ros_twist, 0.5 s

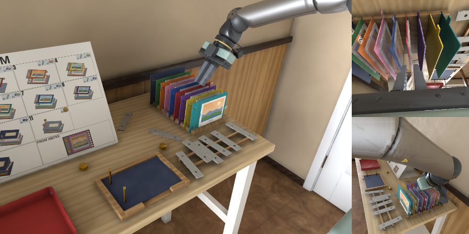R 670 69 133, 4 58 -82, -100 1 -5, 13. Camera 51 685 536, 65 -54 -53, -61 -79 6

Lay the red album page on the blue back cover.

twist: {linear: {x: 0.003, y: 0.042, z: -0.059}, angular: {x: 0.00, y: 0.00, z: 0.00}}
gripper: {position: 0.013}
